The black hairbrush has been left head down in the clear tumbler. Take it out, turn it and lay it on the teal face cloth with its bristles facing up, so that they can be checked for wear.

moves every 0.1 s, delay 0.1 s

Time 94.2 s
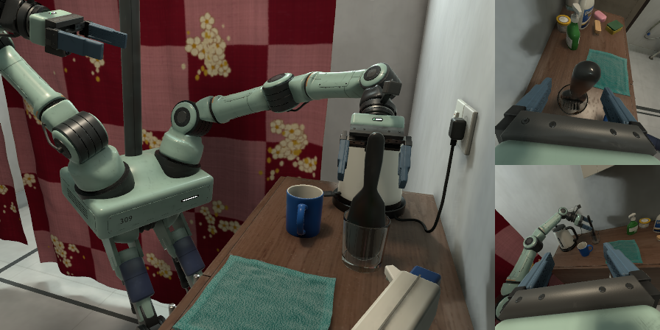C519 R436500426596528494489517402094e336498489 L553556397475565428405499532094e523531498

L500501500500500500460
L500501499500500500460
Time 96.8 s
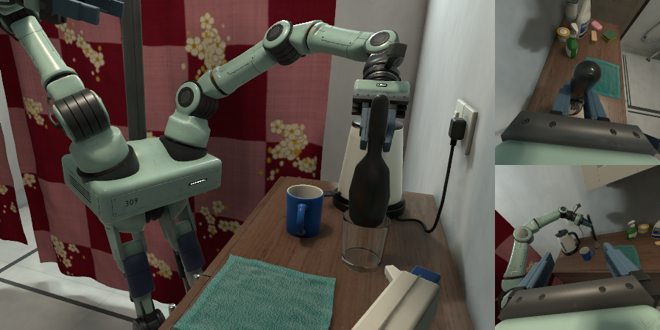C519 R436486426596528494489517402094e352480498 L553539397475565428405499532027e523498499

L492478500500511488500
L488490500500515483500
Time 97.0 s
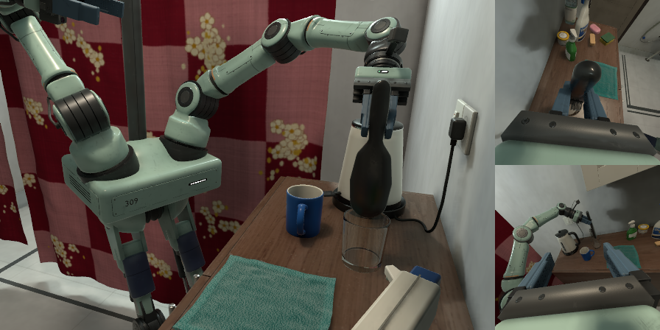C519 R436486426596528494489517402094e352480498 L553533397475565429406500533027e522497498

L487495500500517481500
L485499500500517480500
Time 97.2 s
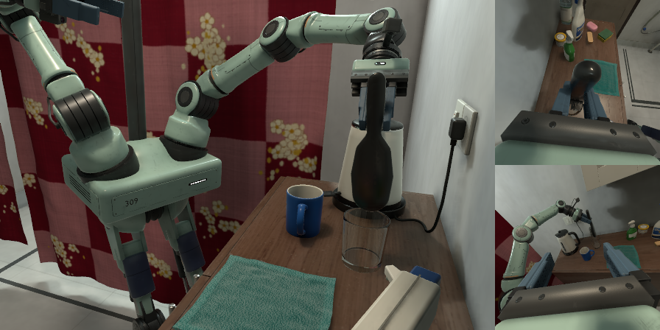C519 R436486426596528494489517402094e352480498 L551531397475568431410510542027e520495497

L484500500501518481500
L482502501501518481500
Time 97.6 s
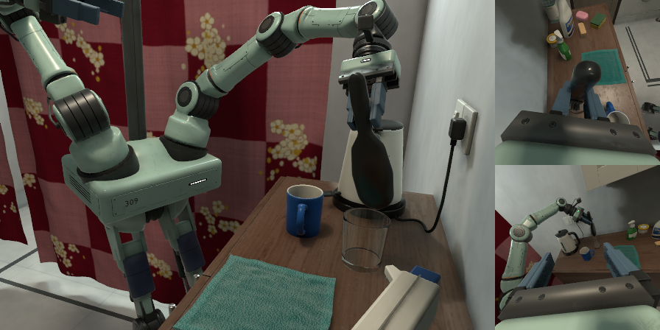C519 R436486426596528494489517402094e352480498 L546531397477573436422526557027e518493497

L478506500500518480500
L477507499500518480500
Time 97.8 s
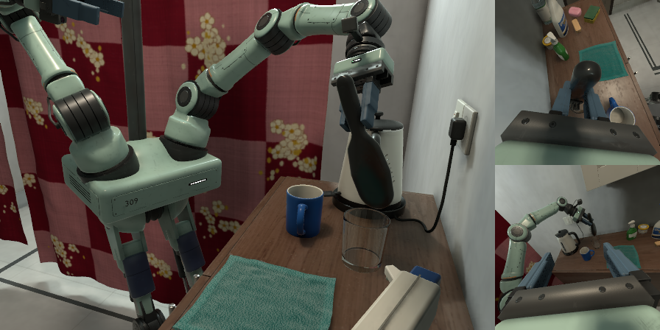C519 R436486426596528494489517402094e352480498 L543532397479575438431534564027e517491498

L476508499501518480500
L476510499501517480500
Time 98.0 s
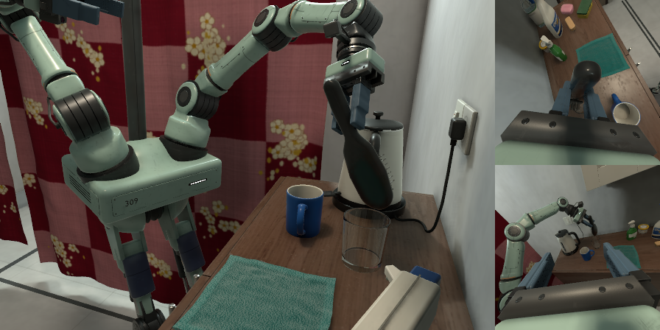C519 R436486426596528494489517402094e352480498 L540533397481578440442541570027e515489499

L475512498501517480500
L474514498501518481500
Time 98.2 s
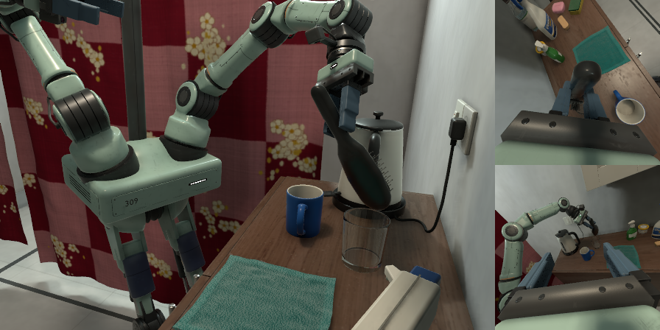C519 R436486426596528494489517402094e352480498 L536534397484580442454546576027e514487499

L474515497501518481500
L474517496501518481500
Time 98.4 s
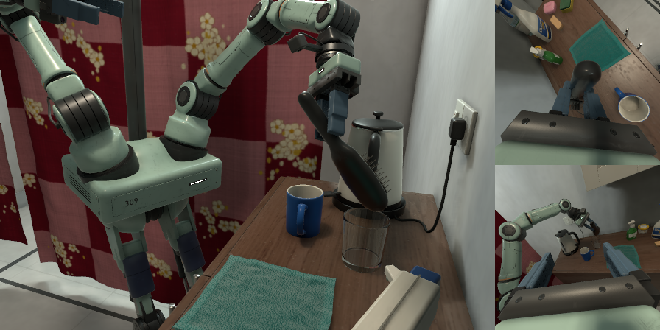C519 R436486426596528494489517402094e352480498 L532536397488581443466550580027e512485500

L474518495500518480500
L474519494500518480500
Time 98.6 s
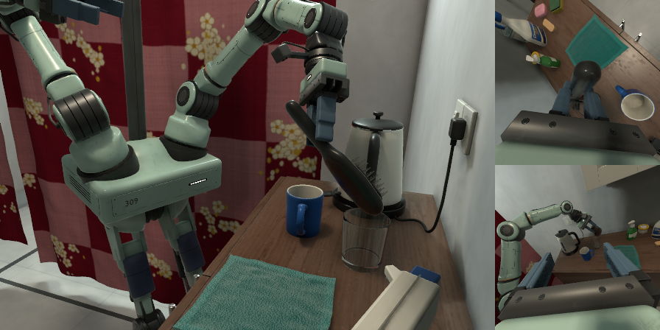C519 R436486426596528494489517402094e352480498 L528539396491583445480553583027e510484499

L474520494500517480500
L474522493501517481500
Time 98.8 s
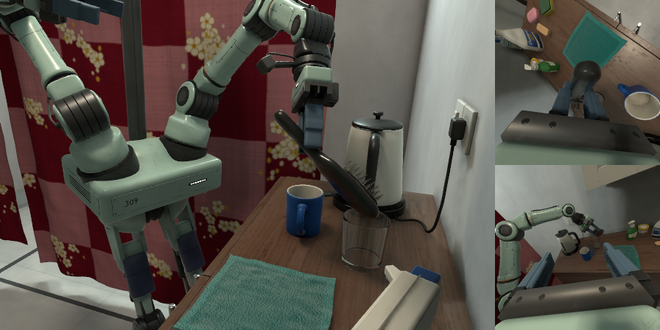C519 R436486426596528494489517402094e352480498 L524542395494584446494554584027e509483499

L474524493501517481500
L475525492501518481500
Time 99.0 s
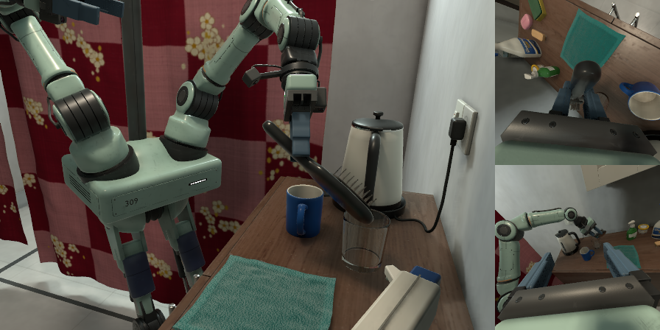C519 R436486426596528494489517402094e352480498 L520546394499584446507554584027e507482498

L476527491501518480500
L477528490500518480500
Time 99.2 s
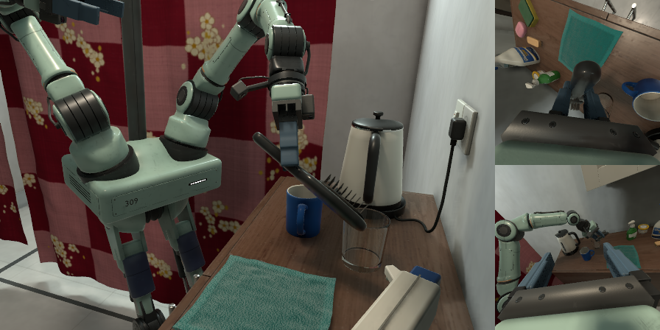C519 R436486426596528494489517402094e352480498 L515551393503585447524551582027e504481495

L478529489500517480500e488502482
L479529489500517481500
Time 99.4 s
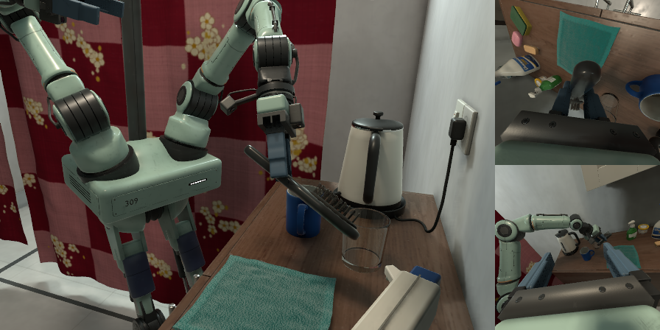C519 R436486426596528494489517402094e352480498 L512554391506584446534549580027e503481494

L480530489501517481500
L482531488501518481500
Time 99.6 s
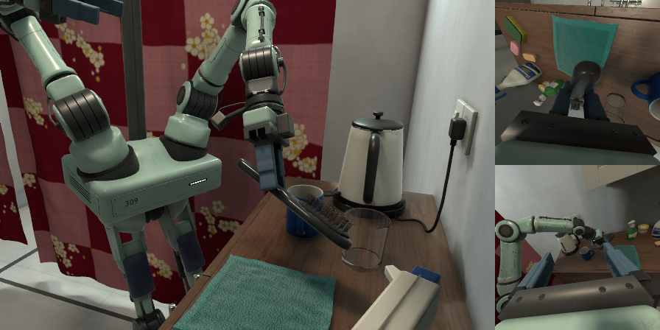C519 R436486426596528494489517402094e352480498 L508559390510583446547544576027e501482491

L483533487501518480500
L485533487500518480500
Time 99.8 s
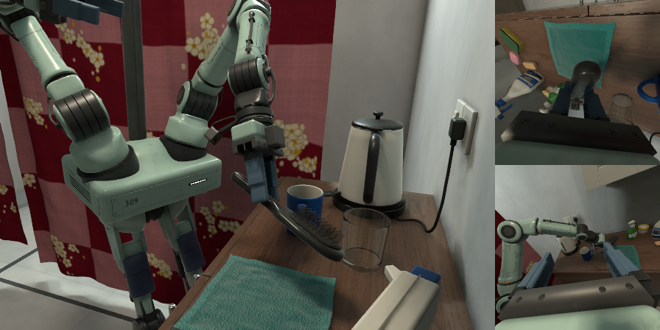C519 R436486426596528494489517402094e352480498 L506564388513582445558538572027e499482487

L486534487500517480500
L489533487500517480500
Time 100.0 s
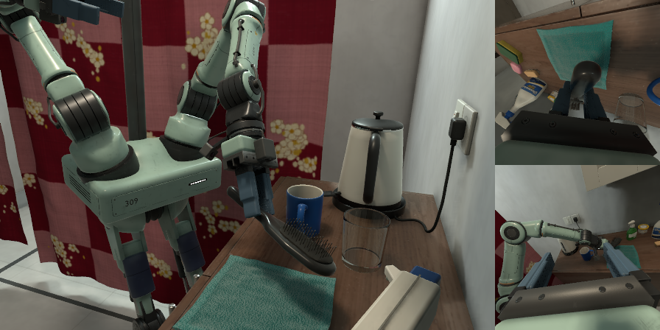C519 R436486426596528494489517402094e352480498 L503569386517581444569531565027e495483483

L491534487501517481500
L494534487501517481500
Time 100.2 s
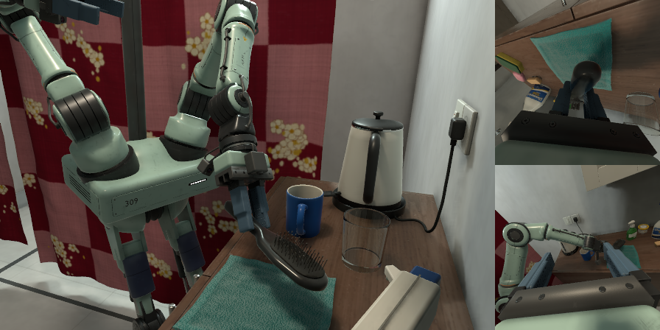C519 R436486426596528494489517402094e352480498 L501575384520579442578523559027e490484478

L496534487501517482500
L498533487500514484500
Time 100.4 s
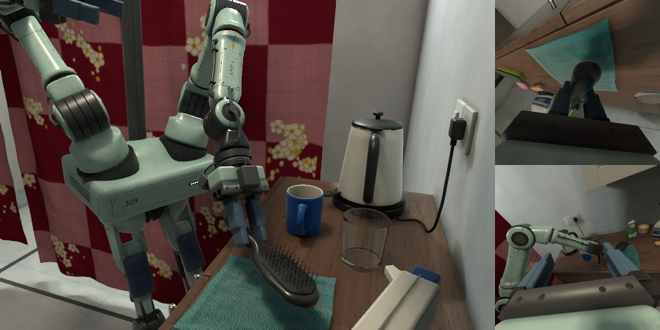C519 R436486426596528494489517402094e352480498 L500580381523577441585515551027e485486474

L500531488500511488500
L501525490
